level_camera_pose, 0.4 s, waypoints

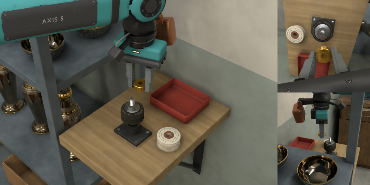R 0 572 722, 0 100 0, -92 0 38, 32. Camera 708, 0 64 77, 100 1 0
R500643430500600500408500538032

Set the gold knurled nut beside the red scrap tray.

R505667439500600500422500563023
